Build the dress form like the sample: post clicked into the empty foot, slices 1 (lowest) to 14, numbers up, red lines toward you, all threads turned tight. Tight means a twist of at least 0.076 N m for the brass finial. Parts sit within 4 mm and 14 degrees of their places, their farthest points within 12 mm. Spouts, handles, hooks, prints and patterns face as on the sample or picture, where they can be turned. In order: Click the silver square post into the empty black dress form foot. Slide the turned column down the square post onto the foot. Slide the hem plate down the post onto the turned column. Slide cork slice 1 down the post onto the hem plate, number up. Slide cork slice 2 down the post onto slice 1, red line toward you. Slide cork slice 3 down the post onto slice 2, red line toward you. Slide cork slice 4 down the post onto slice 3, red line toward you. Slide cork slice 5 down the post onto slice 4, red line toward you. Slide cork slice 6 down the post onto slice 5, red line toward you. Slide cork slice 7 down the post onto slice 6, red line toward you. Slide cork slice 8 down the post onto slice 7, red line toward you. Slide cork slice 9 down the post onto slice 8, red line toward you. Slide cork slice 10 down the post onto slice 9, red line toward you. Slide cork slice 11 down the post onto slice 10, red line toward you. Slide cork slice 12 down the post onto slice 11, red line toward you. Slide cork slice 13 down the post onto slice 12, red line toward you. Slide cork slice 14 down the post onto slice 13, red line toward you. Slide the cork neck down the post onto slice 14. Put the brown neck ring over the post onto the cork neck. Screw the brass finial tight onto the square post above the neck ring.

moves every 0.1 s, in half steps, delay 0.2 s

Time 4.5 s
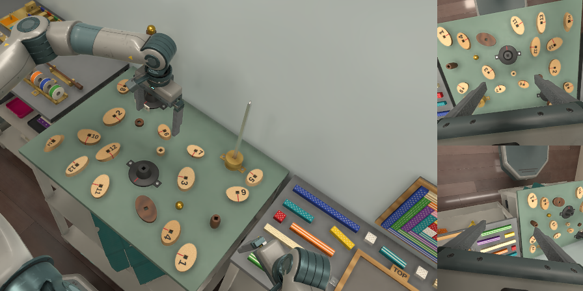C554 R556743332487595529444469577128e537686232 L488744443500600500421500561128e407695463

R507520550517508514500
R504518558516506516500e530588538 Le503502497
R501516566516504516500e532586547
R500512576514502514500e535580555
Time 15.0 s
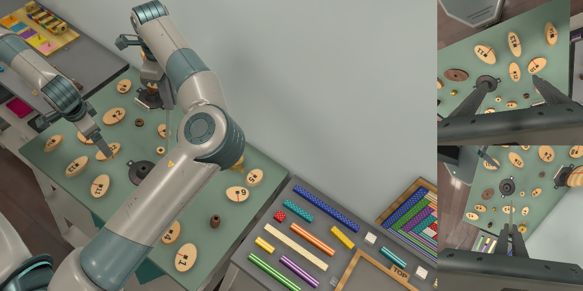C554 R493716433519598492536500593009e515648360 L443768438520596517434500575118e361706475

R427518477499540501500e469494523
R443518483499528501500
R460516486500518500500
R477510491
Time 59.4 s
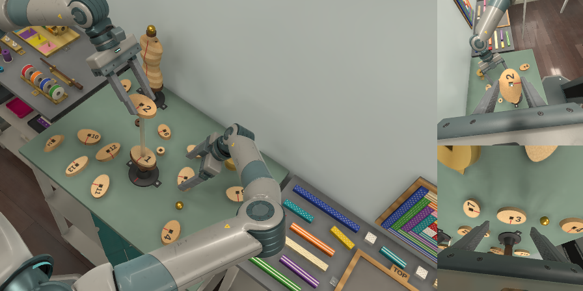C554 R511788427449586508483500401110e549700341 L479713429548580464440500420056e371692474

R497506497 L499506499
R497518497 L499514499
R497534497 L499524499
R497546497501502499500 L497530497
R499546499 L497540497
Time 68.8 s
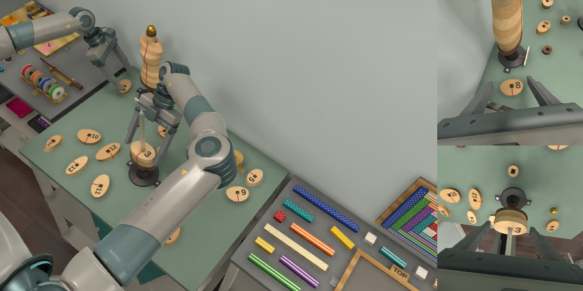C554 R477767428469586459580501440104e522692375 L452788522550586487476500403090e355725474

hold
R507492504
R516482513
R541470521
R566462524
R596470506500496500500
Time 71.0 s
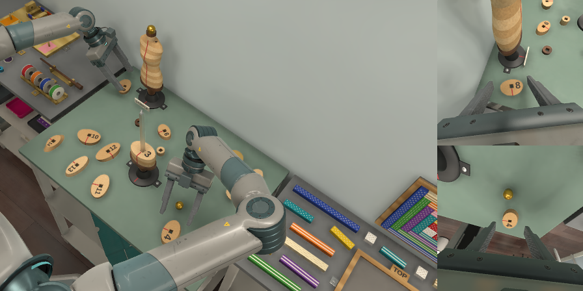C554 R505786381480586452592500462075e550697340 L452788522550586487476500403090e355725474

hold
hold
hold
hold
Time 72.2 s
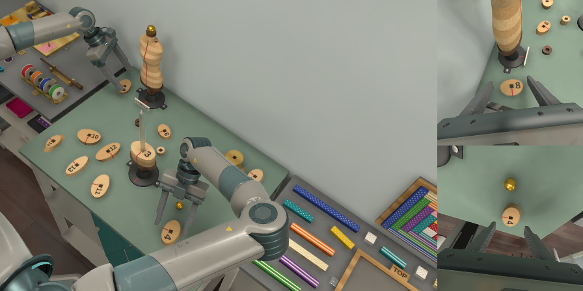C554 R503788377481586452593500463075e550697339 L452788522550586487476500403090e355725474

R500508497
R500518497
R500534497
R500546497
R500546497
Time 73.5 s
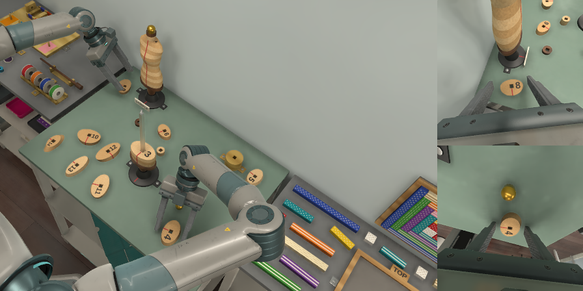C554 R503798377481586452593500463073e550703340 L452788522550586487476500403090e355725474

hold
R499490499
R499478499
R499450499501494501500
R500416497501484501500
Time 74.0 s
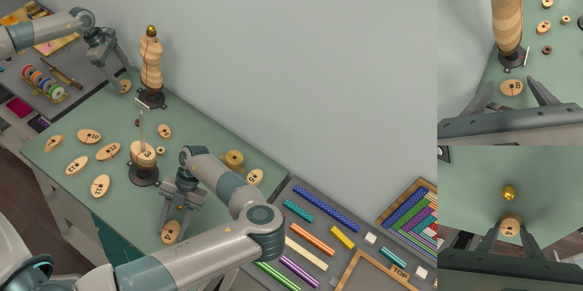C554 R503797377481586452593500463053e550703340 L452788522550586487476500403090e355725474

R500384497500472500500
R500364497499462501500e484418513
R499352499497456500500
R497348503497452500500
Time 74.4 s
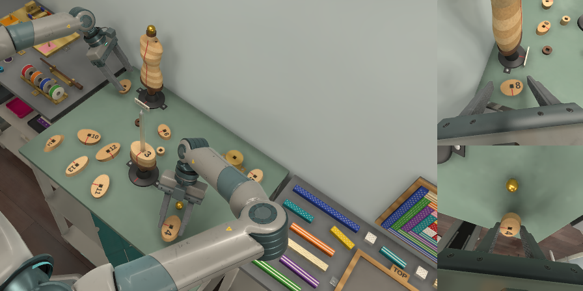C554 R503784377485586452596500472053e549694339 L453788522550586487476500403090e355725474

R494348508499450499500
R490350518500448500500e455396531
R486356528499448501500e439382538
R479362541497446500500e421368545
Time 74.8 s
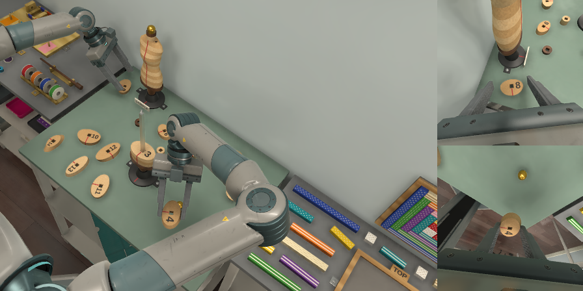C554 R502764378497586449600500494053e546682341 L452788522550586487476500403090e355725474

R473370552499446499500e407370551
R467376566500446500500e397378552
R463384576500448500500e385386552
R459392586500448500500e377396555
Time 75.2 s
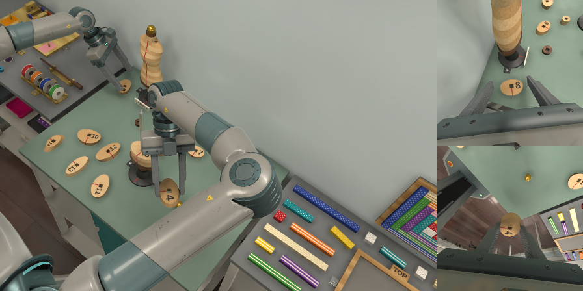C554 R500742384511586450597501522053e536663347 L452788522550586487476500403090e355725474

R455400596500448500500e374414558
R449408605501446499500e370430559
R445420612501448499500e371450563
R443434619501450499500e368464566
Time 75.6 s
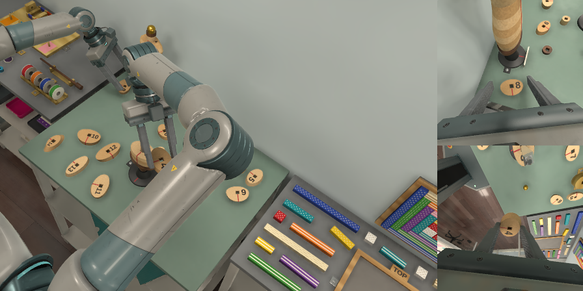C554 R494725397525586455587501549053e517645356 L452788522550586487476500403090e355725474

R445454617501454499500e374482566
R449476607500462500500e395504565
R459492586501470499500e424518556
R470502561501480501500e449522545
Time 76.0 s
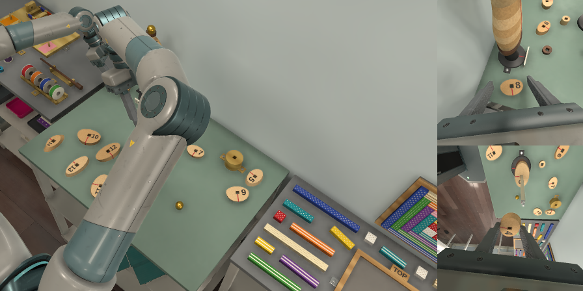C554 R485714416536586463571501571053e497638365 L452788522550586487476500403090e355725474

R483506537e470520530
Re484514518
hold
hold
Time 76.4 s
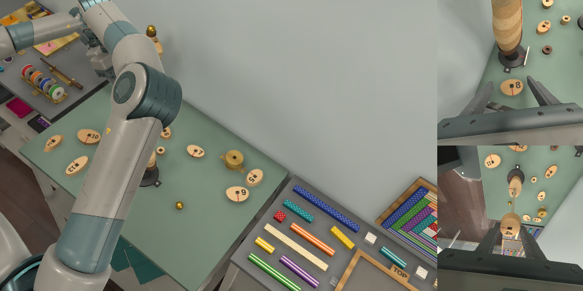C554 R480713428541586468561501579053e487640372 L452788522550586487476500403090e355725474

R500500497501500499500
hold
hold
hold
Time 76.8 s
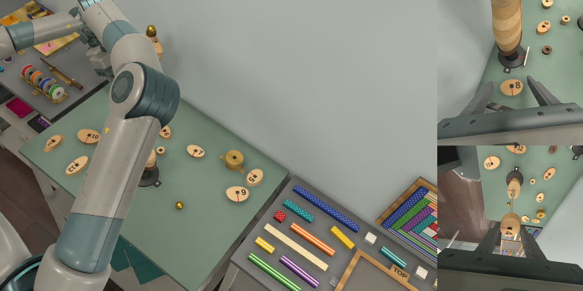C554 R479713429541586469560500580053e486640373 L452788522550586487476500403090e355725474

hold
hold
hold
R500498494
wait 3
R501506496
R501514496
R501524496
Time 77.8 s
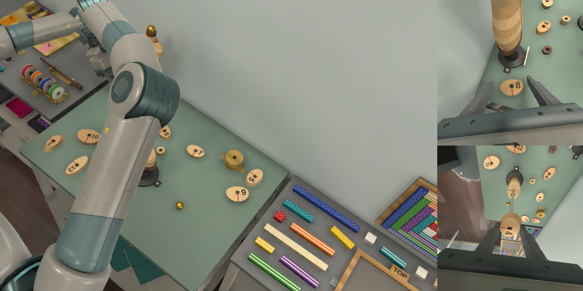C554 R479714429541586469560500580053e486640373 L452788522550586487476500403090e355725474

R500532497
R500544497
R500560497
R501584496
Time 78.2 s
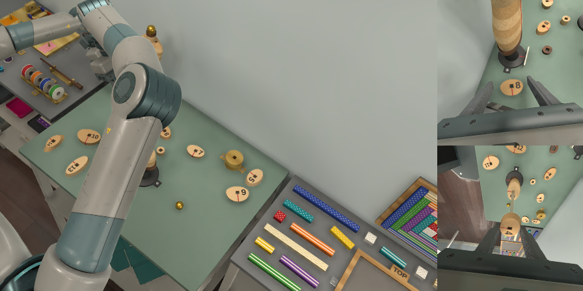C554 R479717429541586469560500580053e487641373 L452788522550586487476500403090e355725474

R500606497
R500626497
R500636497e510568541
R499636496e507570541
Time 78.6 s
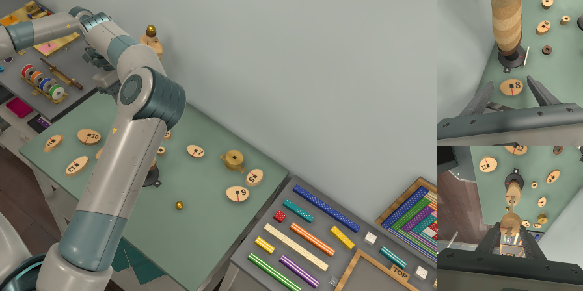C554 R479731429541586469560500580053e489646377 L452788522550586487476500403090e355725474

R500626497e504568538
R499610496
R499590496e513566527
R499564496e518562521
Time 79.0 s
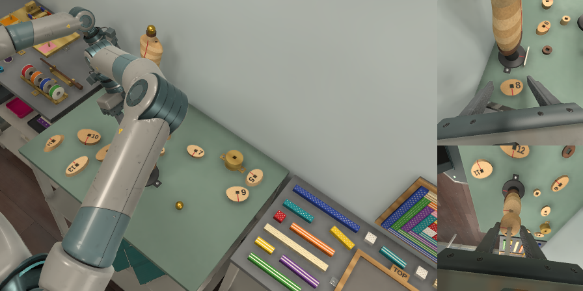C554 R479752429541586469560500580053e491656382 L452788522550586487476500403090e355725474

R500542497500500500516e520552514
R501522496
hold
hold
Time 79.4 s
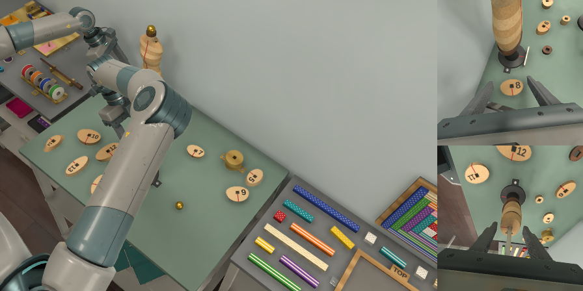C554 R479762429541586469560500580069e493665386 L452788522550586487476500403090e355725474

R500500497
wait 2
R489494506
R476486516
R453472538
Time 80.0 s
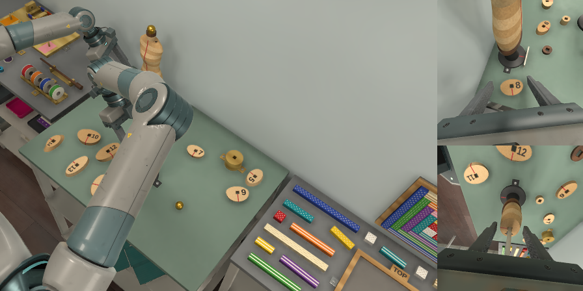C554 R479763429541586469560500580069e494667386 L452788522550586487476500403090e355725474

R445462558501502501500
R479468572503508506500
R528480574507518510491
R579498560513528516500
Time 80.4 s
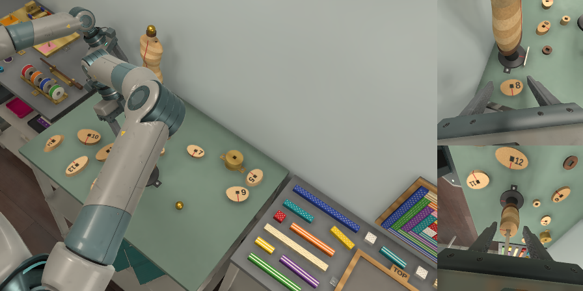C554 R474760434541586469561500580069e488668389 L452788522550586487476500403090e355725474

R610510543517536520500
R620520527520542520500
R619522517521544521500
R615526510523544520500
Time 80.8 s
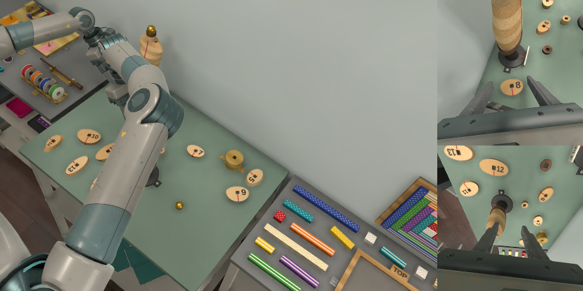C554 R481759445531590468570501571060e491673390 L452788522550586487476500403090e355725474

R610526506524544518500
R610528500525544517500e589522451
R607528497527546516500e586520448
R606528493527546513500e586520439
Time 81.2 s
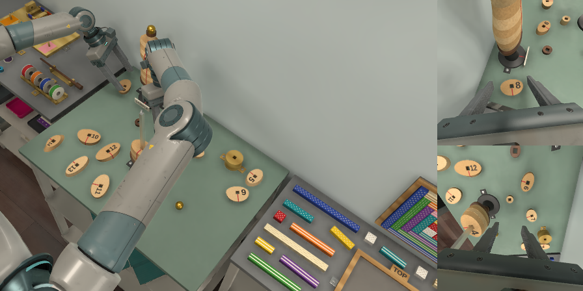C554 R500763447513596473585503553060e507677383 L452788522550586487476500403090e355725474

R602528489528546511500
R602530486528544511500
R602530483530544510500
R602532480530544507500
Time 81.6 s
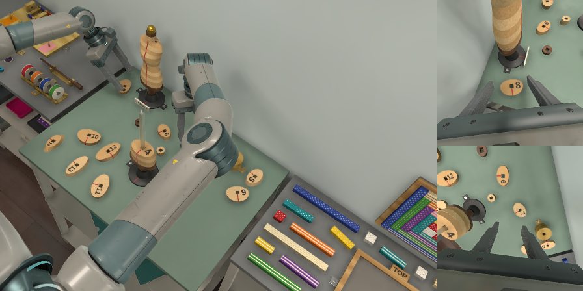C554 R516768447500599486595504531060e521680373 L452788522550586487476500403090e355725474

R600532479528544506500
R600532476530544504500
R602534475531544503500
R605536472531544500500
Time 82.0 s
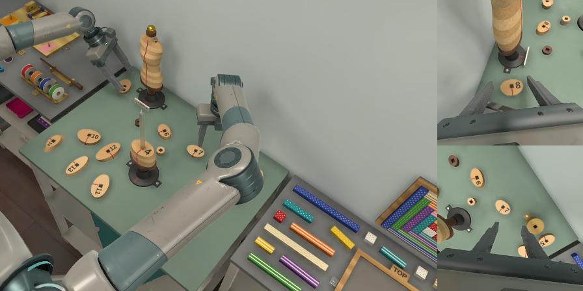C554 R532773444494600502600506508060e534682360 L452788522550586487476500403090e355725474

R606538471530544499500e551520421
R608538466531542497500e547520425
R609540465530542496500e544530425
R602536466525538494500e540540427
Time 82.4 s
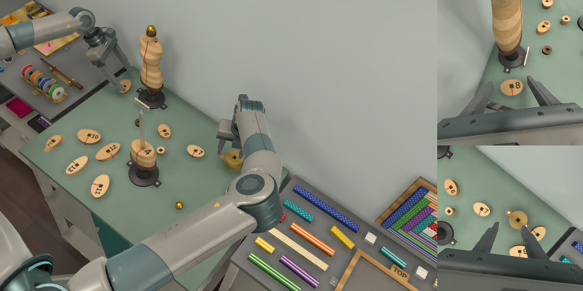C554 R548779441496598519599507485060e544685346 L452788522550586487476500403090e355725474

R591534469523532494500
R569524476517524494500
R550518482511516497500
R527508487506510497500
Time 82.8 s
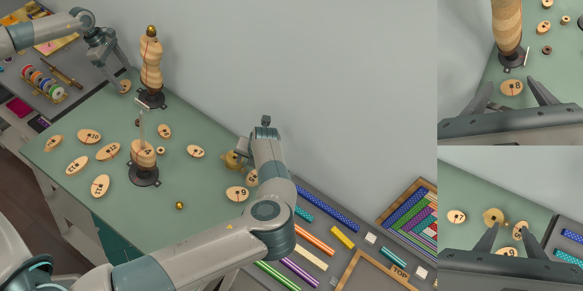C554 R565785436504594533593508465060e551689334 L453788522550586487476500403090e355725474

R513504493
R504498496501502499500
hold
hold
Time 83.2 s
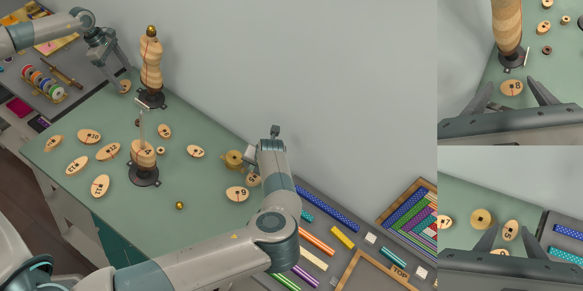C554 R571788433508592537591509459060e553691330 L453788522550586487476500403090e355725474

R499498499
hold
hold
R497498500
R497498500
R497498500
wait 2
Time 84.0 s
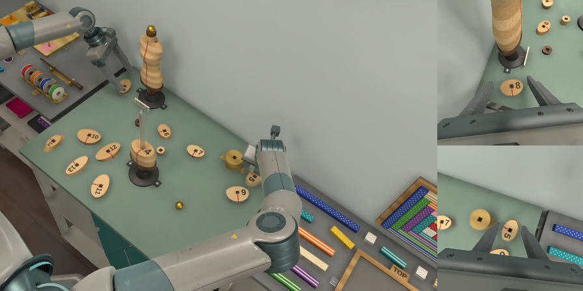C554 R571788434508592537591508459060e553691330 L453788522550586487476500403090e355725474

R497506497
R497516497
R496534496
R497546497
R497546497
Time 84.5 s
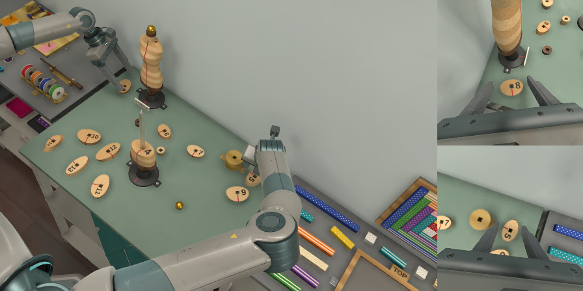C554 R571789434508592537591508459060e553692331 L453788522550586487476500403090e355725474

R500538497
R500522497
hold
hold
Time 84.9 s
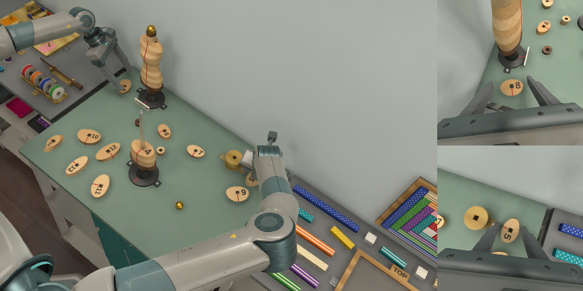C554 R571795434508592537591508459060e553696332 L453788522550586487476500403090e355725474

hold
R499498499500500500483
hold
hold
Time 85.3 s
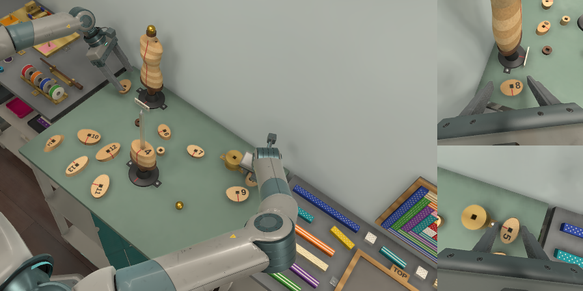C554 R571797433508592537591508459060e553697332 L453788522550586487476500403090e355725474

hold
R499496499
R497484497501500499494
R494464497501498499500
R480434497500488500500
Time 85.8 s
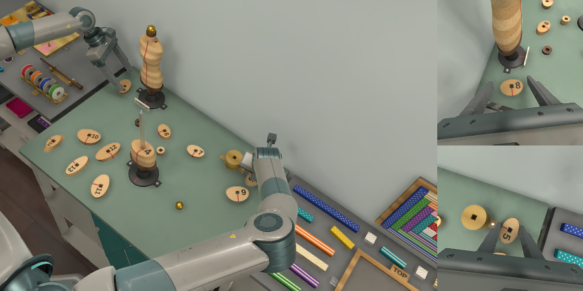C554 R571797434508592537591508459048e553697332 L453788522550586487476500403090e355725474

R462406496500476500500
R439388496499462501500
R421380494500454500500e500448475
R408382496500450503500e497452480
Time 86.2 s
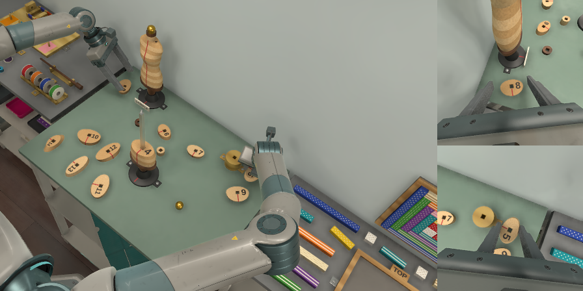C554 R566785433505592538595508468048e553690328 L453788522550586487476500403090e355725474

R401388494500448500500
R401396494499446501500
R401400491499446501500
R402402493499444501500
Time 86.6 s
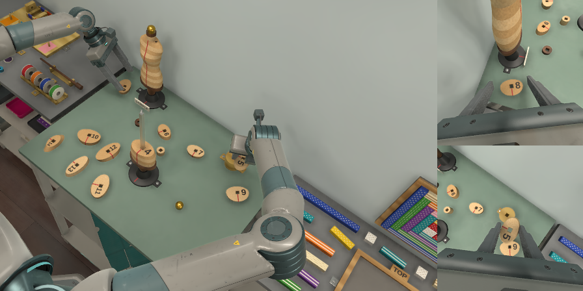C554 R554769433496592538599508492048e553684325 L452788522550586487476500403090e355725474

R405406493501446501500
R407406494501446501500
R407408494500446500500
R407408494499446501500e483472528
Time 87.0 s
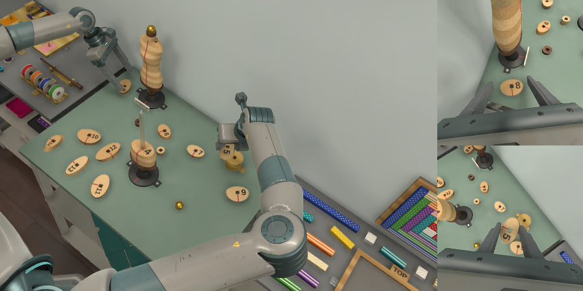C554 R539754433485592535597508521048e552679324 L453788522550586487476500403090e355725474

R407408494499446501500e479468535
R407408494499446501500e477468537
R405408493500446500500e474470540
R405406493500446500500e472470545
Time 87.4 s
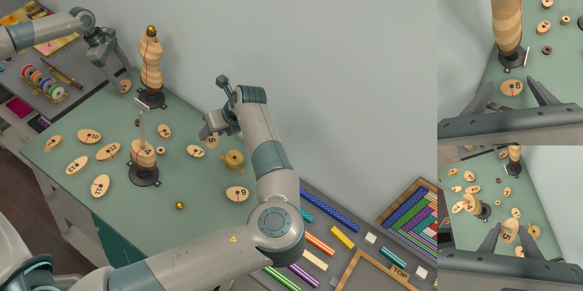C554 R524740432475592529587508548048e550674327 L453788522550586487476500403090e355725474

R400408493500446500500e467468549
R394410493500446500500e463468554
R388414493500446500500e459468558
R378422491499446501500e455470562
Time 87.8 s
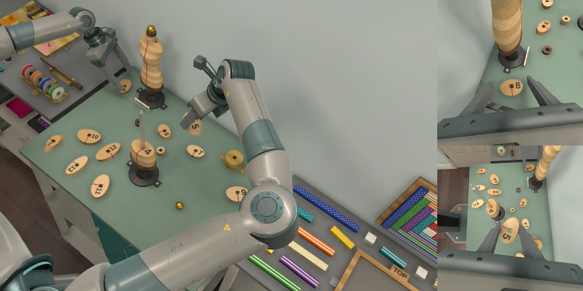C554 R509726432468592521570508571048e546668332 L453788522550586487476500403090e355725474

R373434491499448501500e452472565
R377454490500454503500
R390474491501462501500
R415492491501474501500
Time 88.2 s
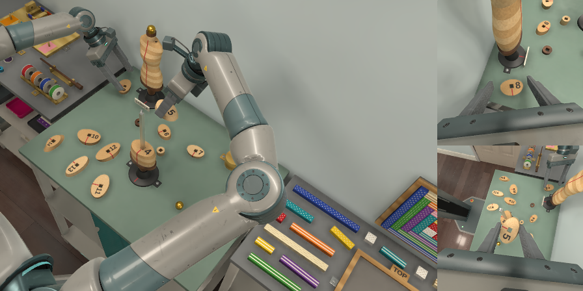C554 R491714431464593510547508588048e539663341 L452788522550586487476500403090e355725474

R442502493500484500500
R467504496
R484502496
hold
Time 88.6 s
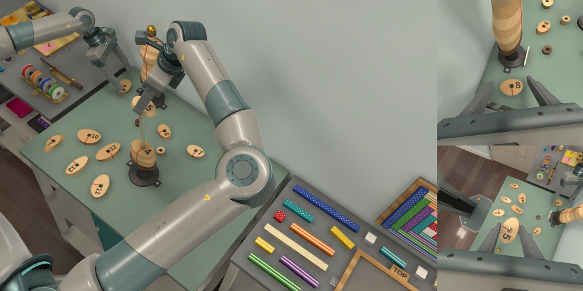C554 R477713430462592505533508594048e535661347 L452788522550586487476500403090e355725474

hold
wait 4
R503498494
hold
hold
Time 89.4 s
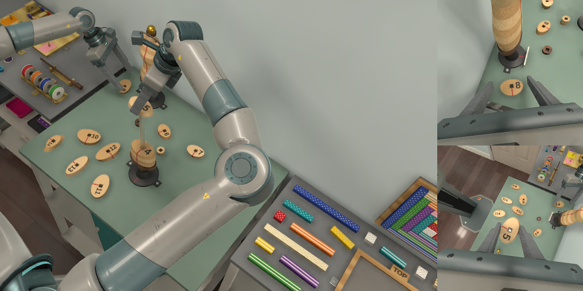C554 R476713430462592505533509594048e534661348 L452788522550586487476500403090e355725474

hold
hold
R500506497
R500514497503498500500
R500524497
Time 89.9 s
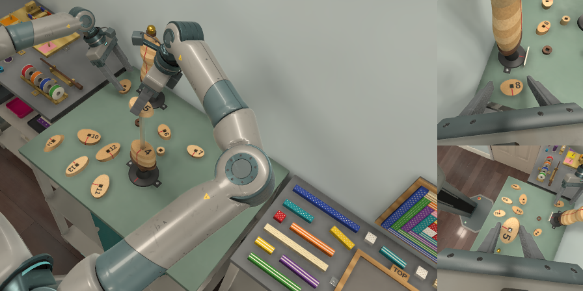C554 R476713430462592505533508594048e534661348 L452788522550586487476500403090e355725474

R500530497
R501540496500500500500
R501552496
R501574496e513534507
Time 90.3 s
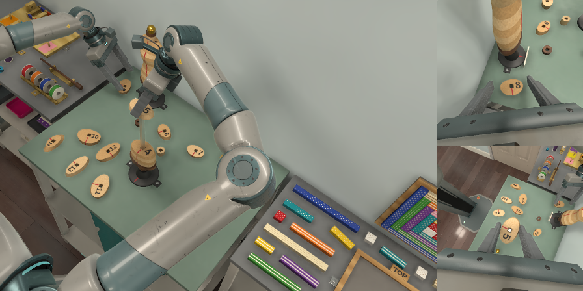C554 R476716430462592505532507595048e535663348 L452788522550586487476500403090e355725474

R500596497e514544509
R500616497
R500628497
R500628497
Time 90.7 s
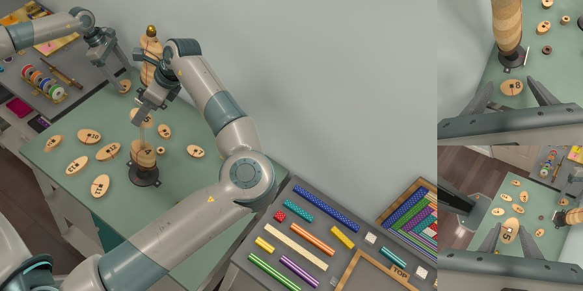C554 R476726430462592505532508594048e537667349 L452788522550586487476500403090e355725474

R500620497
R500602497e510556513
R500584497e506544511
R500560497
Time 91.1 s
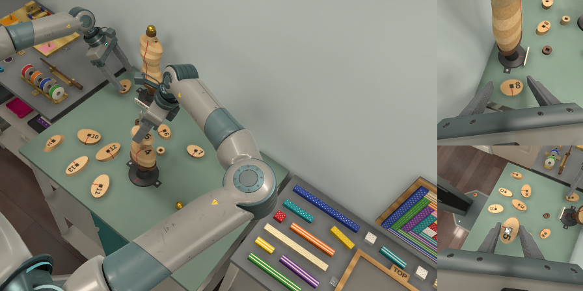C554 R476749430462592505532508594048e540680351 L452788522550586487476500403090e355725474

R500540497500500500518
R500522497
R500510497
hold
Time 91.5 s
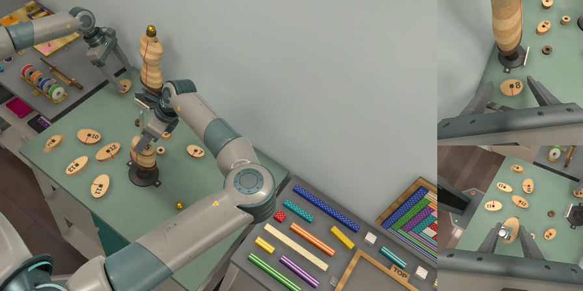C554 R476758430462592505532508594060e541683351 L452788522550586487476500403090e355725474

hold
hold
R513494493
R527486487
R557474480
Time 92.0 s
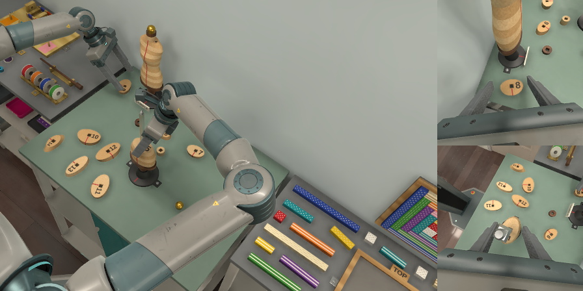C554 R476759430462592505532508594066e541684352 L452788522550586487476500403090e355725474

R582464480
R593466509503508500500
R588478545503518500497e500502503
R556506585503532497500
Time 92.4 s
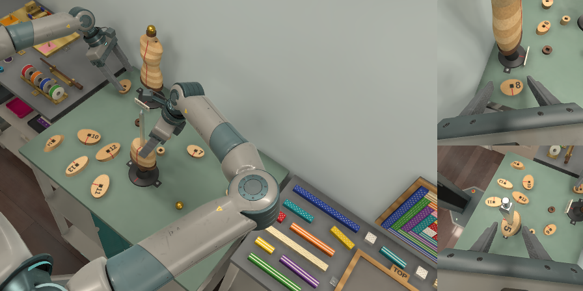C554 R483757428462592505532508594066e543683347 L452788522550586487476500403090e355725474

R525534610503542497500
R501558617504550496500
R491572613506554497500
R488582605507554496500
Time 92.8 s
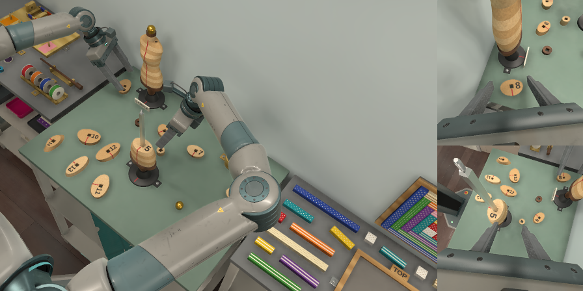C554 R494757441464592512547507588063e541685352 L452788522550586487476500403090e355725474

R488590599507554496500
R487594595506554494500
R487598592506554494500e442536575
R487592583504548496500e440536571
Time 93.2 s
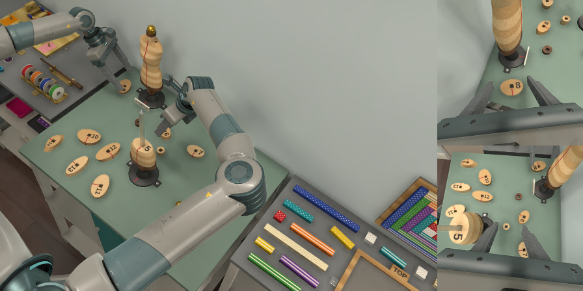C554 R493768456470593522568504573063e536689360 L452788522550586487476500403090e355725474

R489582571504540496500
R491562551506528497500
R494542534504518499500
R496522518
